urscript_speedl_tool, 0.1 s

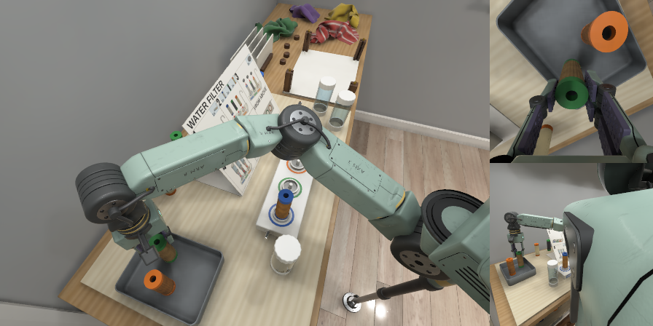R -215 552 172, 0 100 0, -84 0 -54, 36. Base. Camera 685, -2 81 59, 100 2 0

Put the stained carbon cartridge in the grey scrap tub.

speedl(in_tool([0.000, 0.004, 0.036, 0.00, 0.00, 0.00]), a=5)
rq_move(198)
set_base([0.000, 0.000, 0.00])
